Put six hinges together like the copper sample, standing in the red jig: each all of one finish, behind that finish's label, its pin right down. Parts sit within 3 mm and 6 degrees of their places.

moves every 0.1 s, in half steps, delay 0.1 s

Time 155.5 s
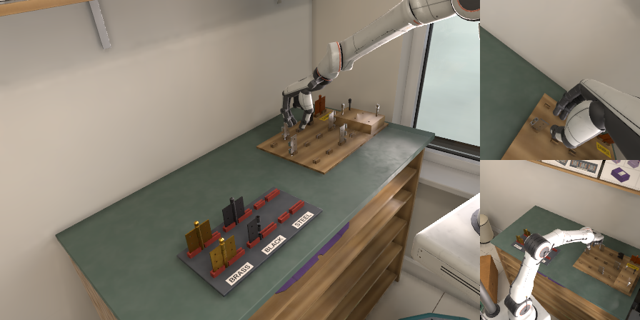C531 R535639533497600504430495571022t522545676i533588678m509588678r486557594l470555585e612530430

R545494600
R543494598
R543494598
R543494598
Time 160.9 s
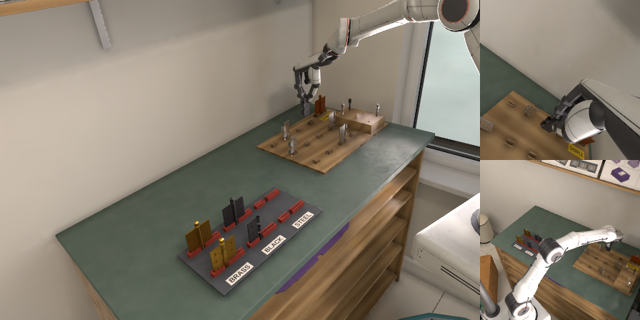C531 R546628558495600506431492572000t521554676i534573678m509573678r486560579l469559572e615538444

R461498395
R462500396
R464498398
R462498398
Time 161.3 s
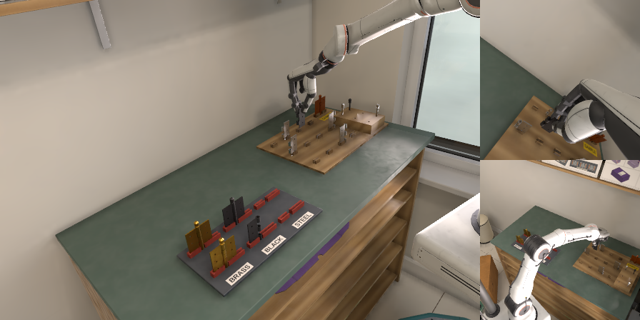C531 R537628535495600506431492572000t521554676i534573678m509573678r486560579l469559572e615529429

R462498398
R462498398
R462496398
R462496398
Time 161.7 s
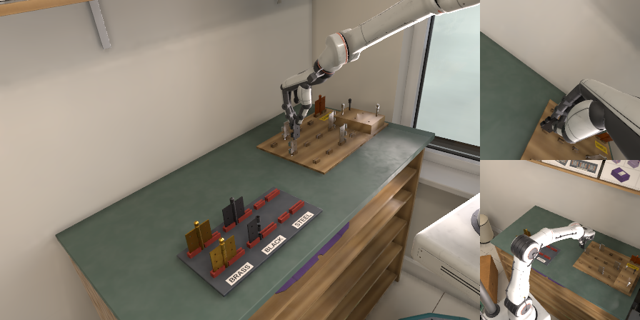C531 R529628512495600506431492572000t521554676i534573678m509573678r486560579l469559572e618523416

R464498396499498498500
R462498396
R462496398
R462498396
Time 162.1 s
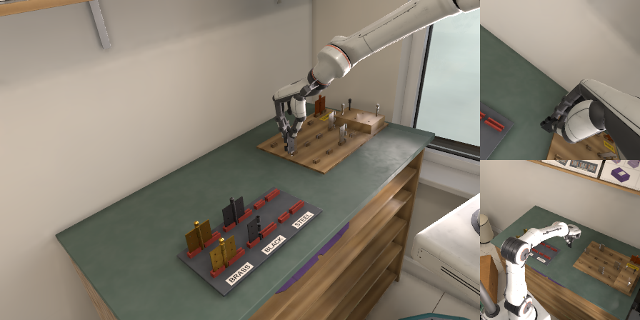C531 R521627489497600507431493572000t521554676i534573678m509573678r486560579l469559572e621521406

R462498396
R462498396
R464498398
R464500398
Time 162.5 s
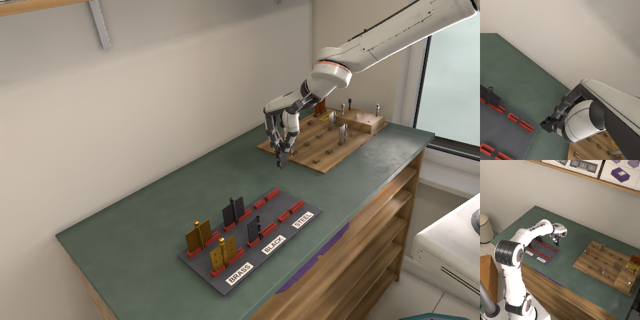C531 R513627467497600507431493572000t521554676i534573678m509573678r486560579l469559572e624519400

R462498398
R464500398
R466502405
R470506414
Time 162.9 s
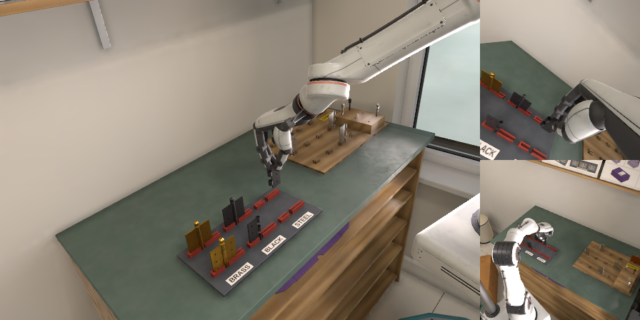C531 R505627444497600507431492572000t521554676i534573678m509573678r486560579l469559572e624519396

R476518430
R481532444
R486546459
R490554473
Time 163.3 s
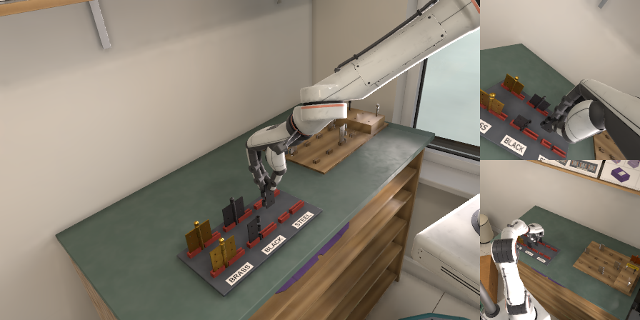C531 R500631430497600507431493572000t521554676i534573678m509573678r486560579l469559572e619520395

R498550485
R500538494
R502522499
R502514500
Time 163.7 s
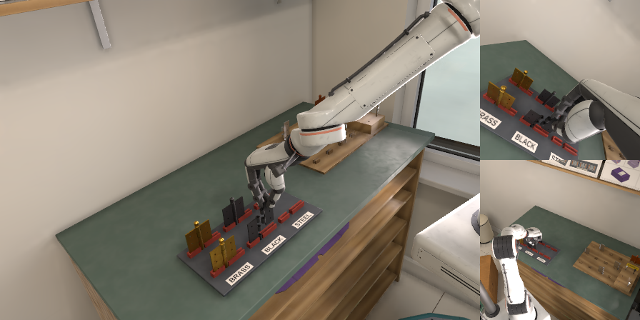C531 R499643426497600506431493572000t521554676i534573678m509573678r486560579l469559572e613521395

hold
hold
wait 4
R503498503
hold
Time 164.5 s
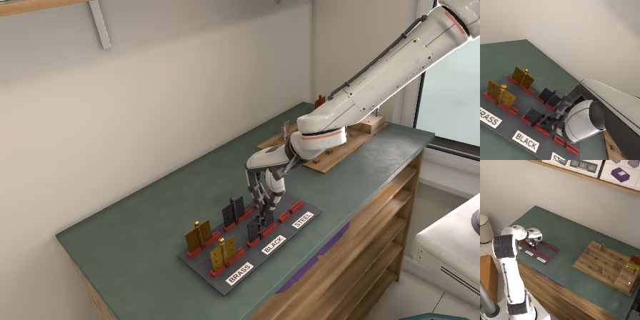C531 R499644426497600506431493572000t521554676i534573678m509573678r486560579l469559572e612522395

R504498501
hold
hold
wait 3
R502500500500500502500
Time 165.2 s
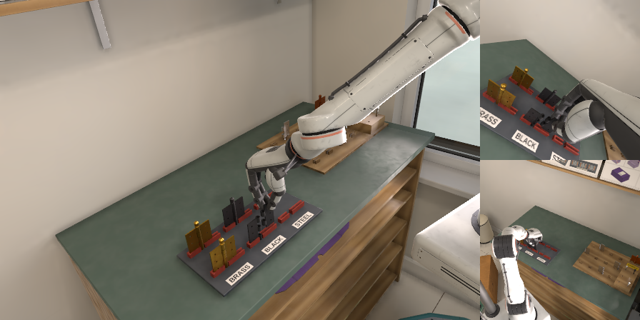C531 R499644427497600506431493572000t521554676i534573678m509573678r486560579l469559572e612522395

R500504500
R500508500501498504500
R500510498
R502510499
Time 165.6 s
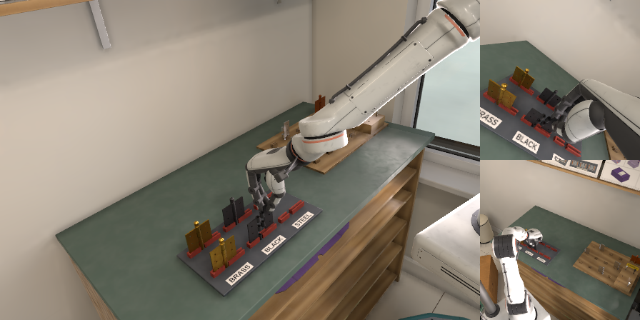C531 R498645427495600506430492571000t521554676i534573678m509573678r486560579l469559572e611522395

R502510500
R502510500
R502510500
R502508499
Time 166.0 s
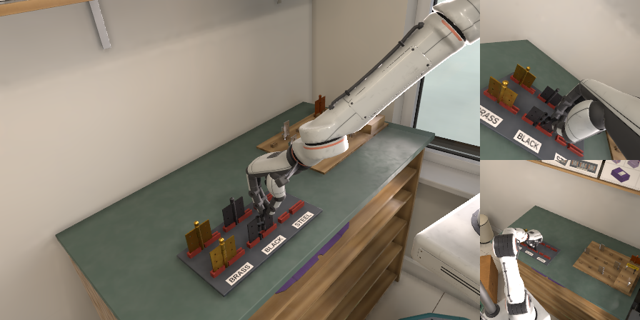C531 R498648427495600506430492571000t521554676i534573678m509573678r486560579l469559572e610522395

R504508499
R502508500
R502506500
R502498500t501520493m499492496r499501500
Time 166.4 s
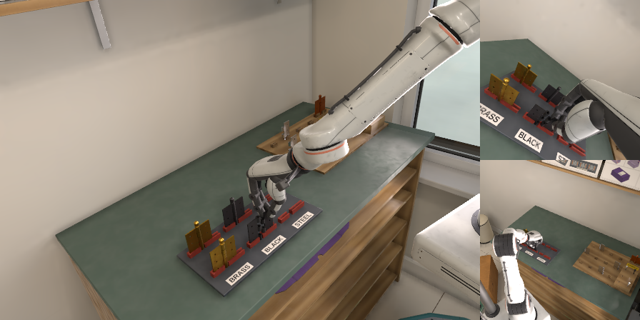C531 R498650426495600507430491571000t521554676i534573678m509573678r486560579l469559572e608523396

hold
hold
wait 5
R499498498
R495498495
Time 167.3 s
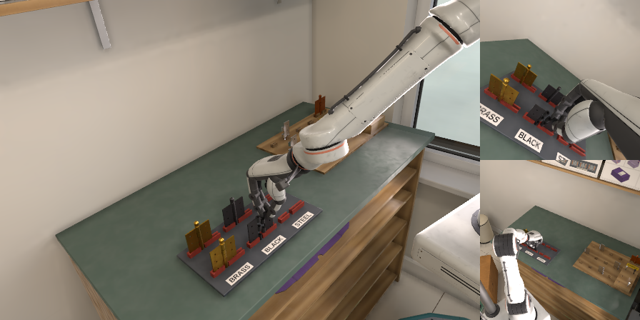C531 R498650426495600506430492571000t521554676i533573678m508573678r485561580l469559572e608523396

R494498492
R496498493
R496498493
R494498492
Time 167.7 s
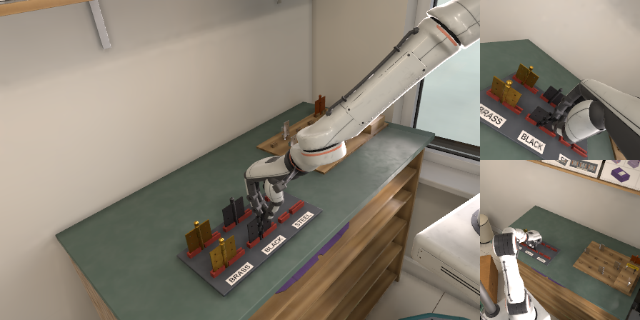C531 R497650425495600506430492571000t521554676i533573678m508573678r485561580l469559572e607523395

R494498492
R497498495
hold
R502498500
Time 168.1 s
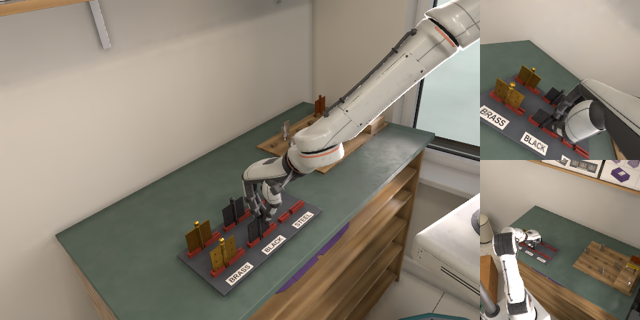C531 R495650424495600507430492571000t521554676i533573678m508573678r485561580l469559572e606523395

hold
Rt501519493
R502500500t500509497i499496498m500496498
Rt500499500i500501500m500501500
hold
Rt500499500i500502500m500502500
Rt500498500i500502500m500502500
Rt500497500i500503500m500503500
R502490500t500491500i500512500m500512500r500498506l500500503
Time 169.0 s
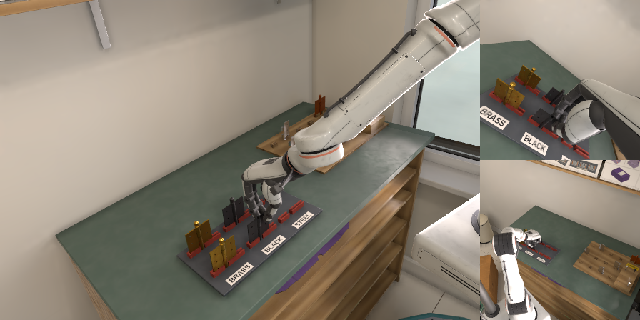C531 R495650424495600506430492571003t521552676i534576678m508575678r485561580l469559572e606523395

R502476500i500512500m500512500r500498505l501497507
R505466505t501495500r501496506l501498505
R511466513t501499500r500499507l501497507
R523476533r500499506l501499506
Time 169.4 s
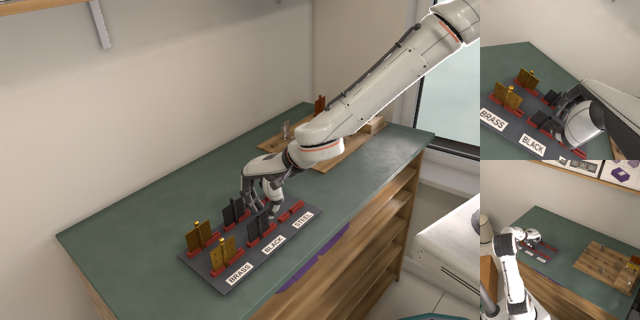C531 R496646424494600507430491571023t521544676i534587678m508587678r486558585l469557578e609523395

R538486555r500500506l501499505
R549492574
R557492585r500500502
R560492589l500500501
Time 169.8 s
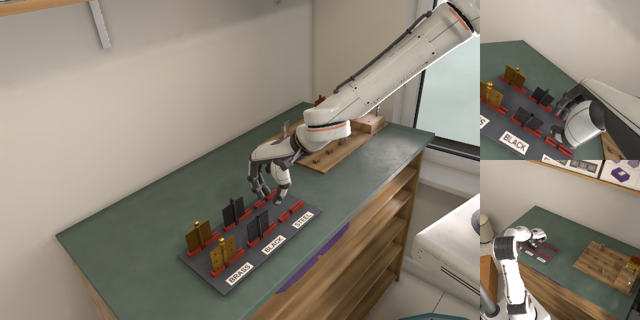C531 R503643435495600506430492571023t522544676i534588678m508588678r486557593l470556584e616521397

R559492591r500500501
R559492591
R561492592
R562492590
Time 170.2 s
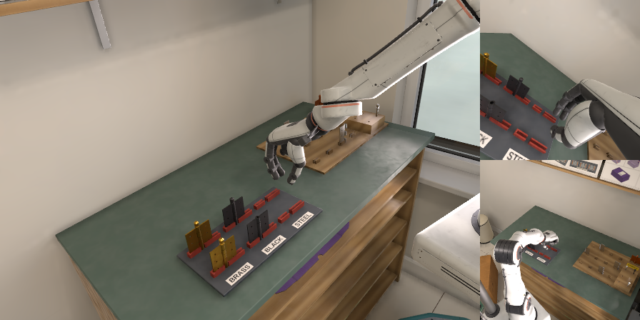C531 R515641455494600505430492571023t522544676i534588678m508588678r486557594l469556585e623519399

R560492589
R552490581
R545490567
R539490557
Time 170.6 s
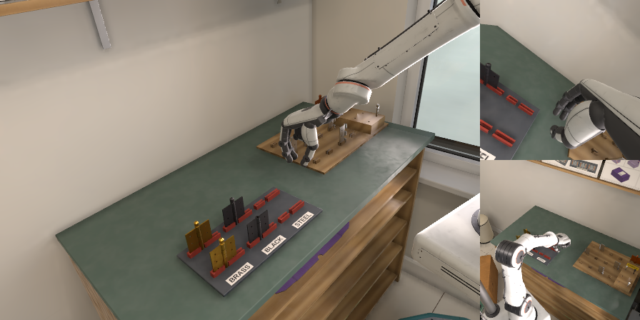C531 R527640474494600505430492571023t522544676i534588678m508588678r486557594l469556585e625519401

R539492557
R539494557
R540494555
R540494555
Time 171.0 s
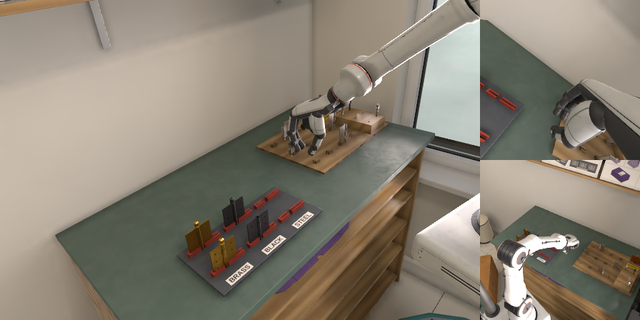C531 R534639487494600505430492571023t522544676i534588678m508588678r486557594l469556585e626520403

R544496563
R550496570
R555496578
R557494585
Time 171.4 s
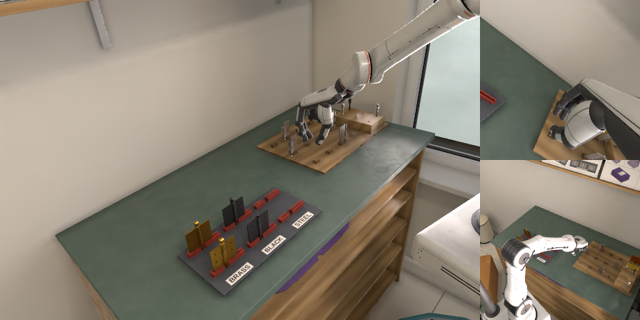C531 R543638501494600505430492571023t522544676i534588678m508588678r486557594l469556585e625520408

R562494590
R562492590502502499500
R560492589
R560492589
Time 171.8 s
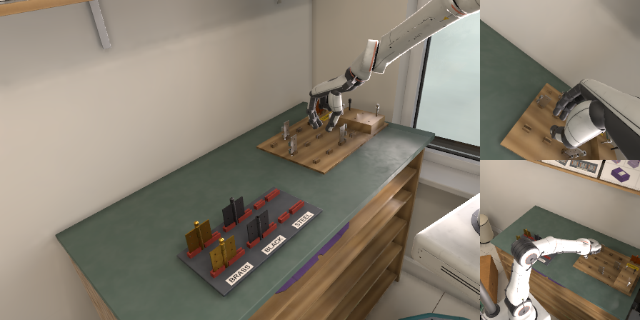C531 R555637521494600505430492571023t522544676i534588678m508588678r486557594l469556585e624522417

R562492590
R562492590
R560492587
R560492589
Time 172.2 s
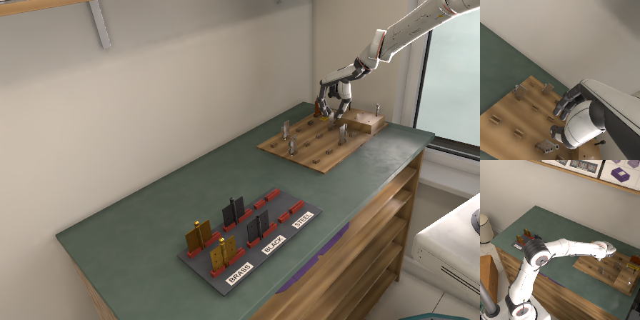C531 R568636541494600505430492571023t522544676i534588678m508588678r486557594l469556585e625527430

R558492587
R560492589500502498500
R560492587
R560492587
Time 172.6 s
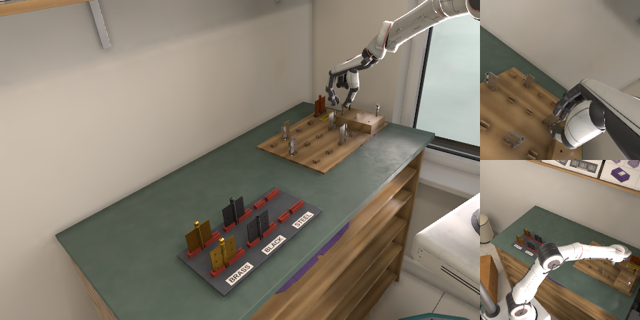C531 R581635561495600504430493572023t522544676i534588678m508588678r486557594l469556585e627535444

R555492584
R550492579
R545494567
R535500548
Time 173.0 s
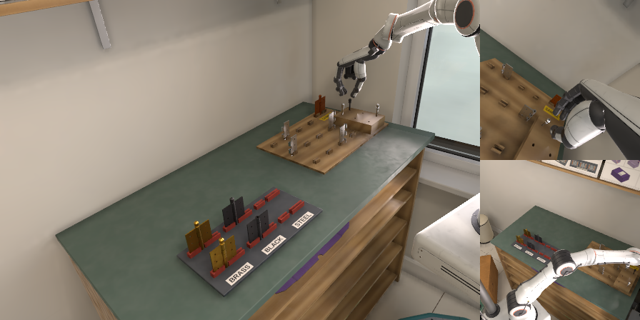C531 R592633579495600504431494572023t522544676i534588678m508588678r486557594l469556585e631547458

R523508533
R510518517
R504520507
R502514500
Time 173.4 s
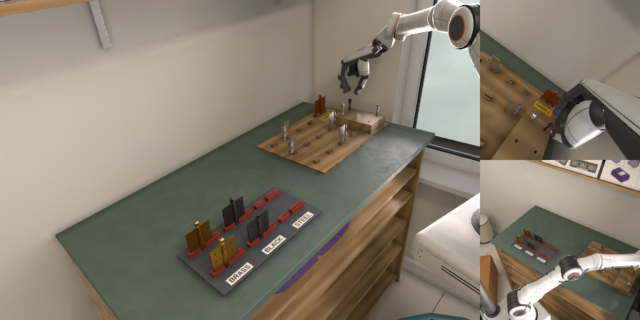C531 R598636589495600504431493572023t522544676i534588678m508588678r486557594l469556585e633555465

R500508498502500500500
hold
hold
hold
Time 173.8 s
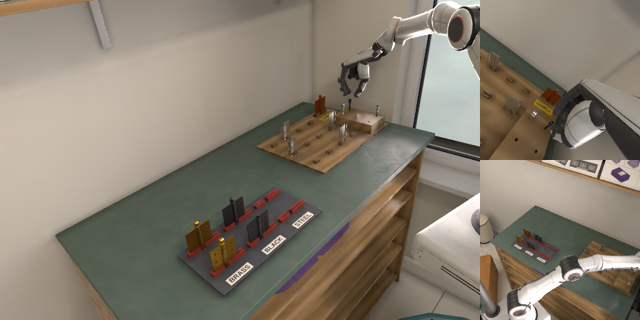C531 R599638590494600505431493572023t522544676i534588678m508588678r486557594l469556585e633555465

hold
hold
R499498496
R497498495
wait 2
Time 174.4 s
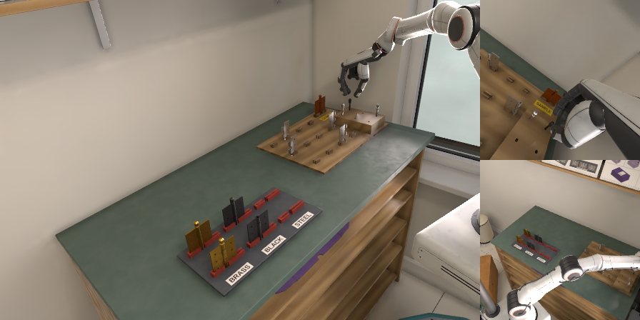C531 R598638590494600505431492572023t522544676i534588678m508588678r486557594l469556585e633555465

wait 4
R501508496t500504500i500495500m500495500
R499520496
R499528498i500495500m500495500
R500526498t500503500i500495500m500495500
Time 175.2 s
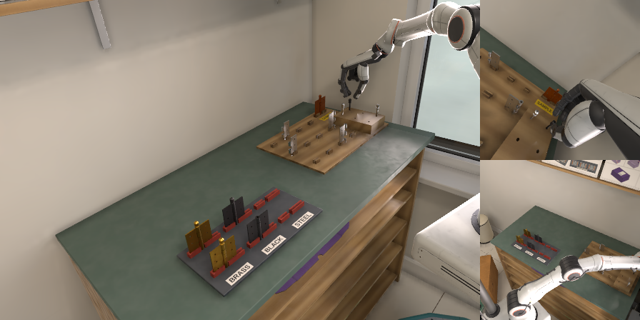C531 R598641589494600505431493572017t522547676i534585678m508585678r486557594l469556585e633555465

R500518498t500503500i500495500m500495500
R500508498502500499500i500495500m500495500
R500502498t499503501i500495500m500495500
R499500498500500500500t499503501i500495500m500495500
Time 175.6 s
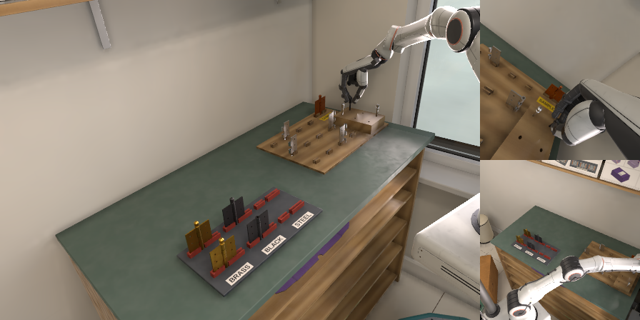C531 R598645590495600505431493572008t522550676i534579678m508579678r486557594l469556585e633556466

Rt500504500i500495500
R501498496t500503499i500499499m500499499
Rt501508497i499497498m500497498r500500498l501500498
Rt501513496i498495498m500494497r500500496l501500496
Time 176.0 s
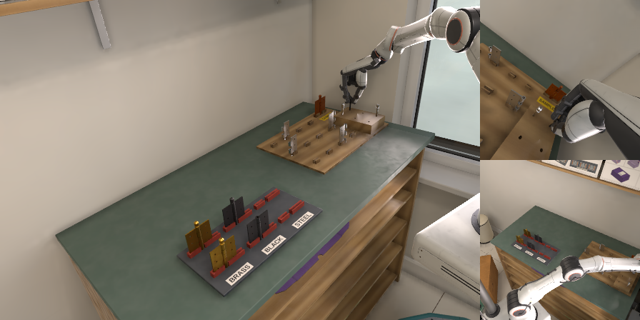C531 R598645589495600505431493572002t521552677i534575679m508575679r486557594l469556585e633556466

Rt501515495i498493497m500493496r500500496
Rr500500496l501501496
R500494498i498493497m499493496r500500496l501501496
R500482498m499493497r500501496
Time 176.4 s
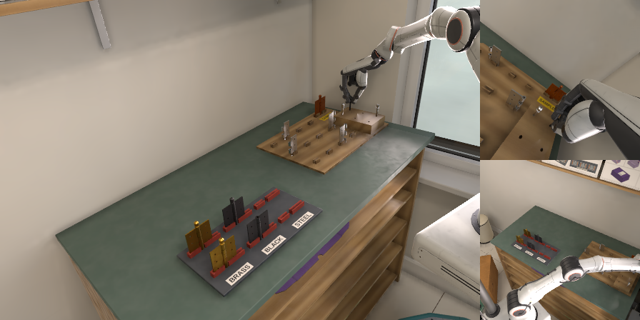C531 R598646589495600505431493572000t522554676i534575677m509575677r486557589l470556581e633556466

R499466498r500501496l500501497
R499440498t500509497i499495498m500495498r500501496l500501497
R499418496r500501496l500501497
R495410488t500510497r499501496l500501497
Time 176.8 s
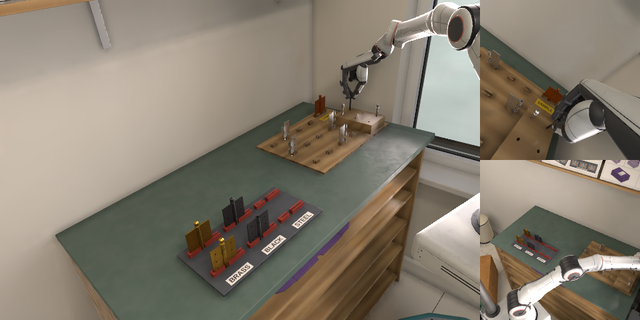C531 R598639589495600505431492572000t522555676i533575678m508574677r486558584l470557576e633554465

R487418476i499495499l500501497
R477432461t501511497r499502498
R468446448t501513496i498494498m500494497l500501499
R457466433500500500500t501514495i498493497m500493497r500502499
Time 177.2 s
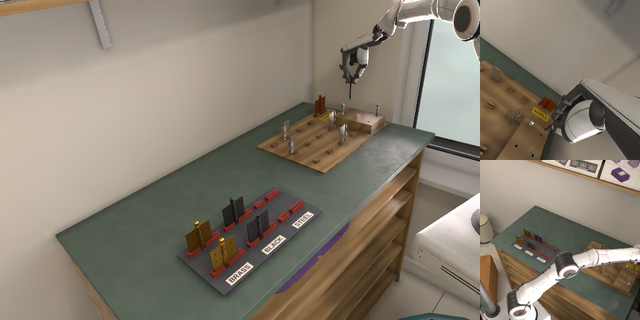C531 R596621585495600506431492572000t522554676i534575678m508575678r486559580l469559573e632547458

R450482421r500502499
R444492412
R443496409
R443498409
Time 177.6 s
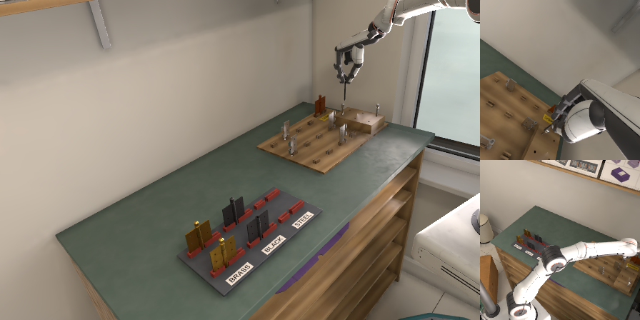C531 R585616568495600507431491572000t522555676i534574678m509575678r486561579l469560572e629534443

R444500410
R443498409
R443498409
R443498409
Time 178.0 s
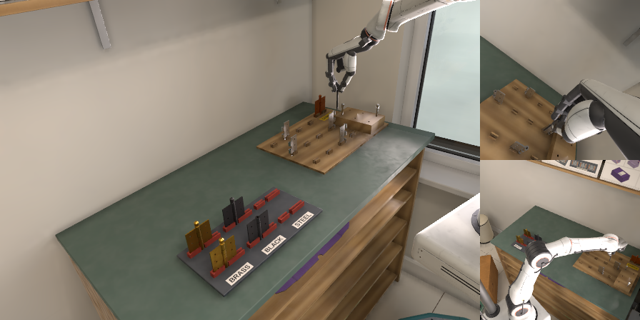C531 R573616548495600507431491572000t523555676i534574678m509575678r486561579l469560572e627526427

R444498410
R444498410500498502500
R444498410
R443498409
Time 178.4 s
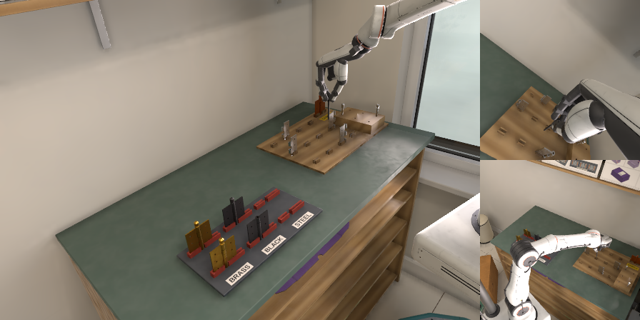C531 R562616531495600507431491572000t523555676i534574678m509575678r486561579l469560572e627521413

R443498409
R444498410
R444498410
R443500409
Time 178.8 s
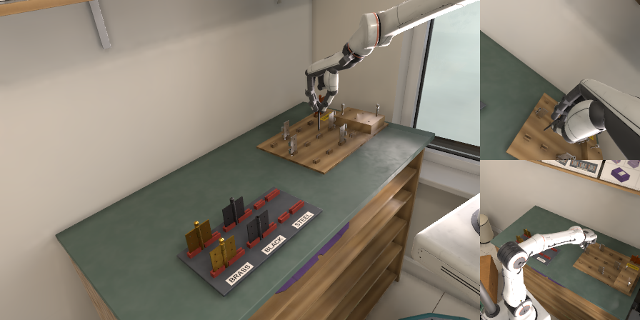C531 R548617508495600507431491572000t523555676i534574678m509574678r486561579l469560572e630519402

R443500409
R443498409
R444498410500500502500
R443498409
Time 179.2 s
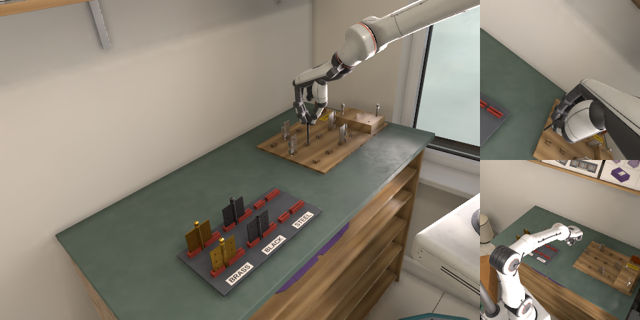C531 R535617488495600508431491572000t523555676i534575678m509574678r486561579l469560572e634518395

R443498409498500501500
R444500410
R444502410
R444500410
